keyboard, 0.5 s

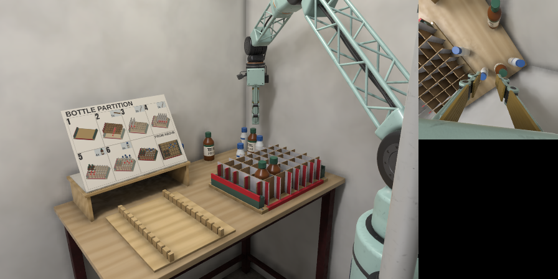R 211 405 1548, 0 100 -2, 11 2 99, 48. Camera 620, -1 31 95, 100 4 0

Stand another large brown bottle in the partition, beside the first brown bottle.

> a2 f27 w47
